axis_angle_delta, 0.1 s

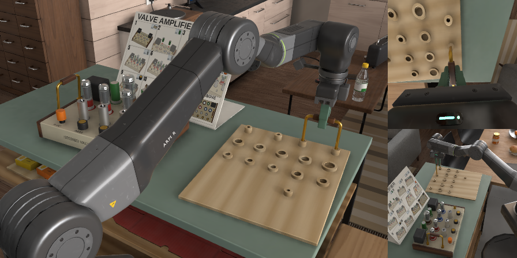R 653 465 95, 0 0 -100, 53 84 0, 13. Base. Camera 233 -451 610, 7 87 -49, 100 -8 1

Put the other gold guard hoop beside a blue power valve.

position: 0.0 0.0 0.5; gripper: 0.0
base: 0.0 0.0 0.0
